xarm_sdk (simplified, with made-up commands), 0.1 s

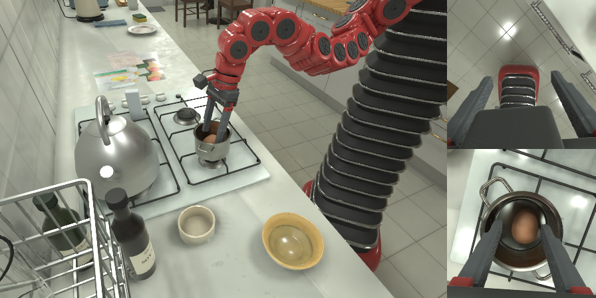R 515 -571 101, 22 -14 -97, -54 -84 0, 52. L 617 -1 299, 0 0 -100, 14 -99 0, 80. Camera 1034 -361 539, -71 -24 -66, -35 94 4
right.set_servo_cartesian([515.4, -570.6, 101.0, -179.8, -14.8, -33.0])
right.set_gripper_position(553)
left.set_servo_cartesian([617.4, -1.5, 299.1, 179.7, 0.0, 7.9])
left.set_gripper_position(850)

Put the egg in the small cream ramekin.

right.set_servo_cartesian([515.4, -570.6, 100.8, -179.8, -14.7, -33.0])
left.set_servo_cartesian([617.5, -1.7, 299.0, 179.7, 0.0, 7.9])
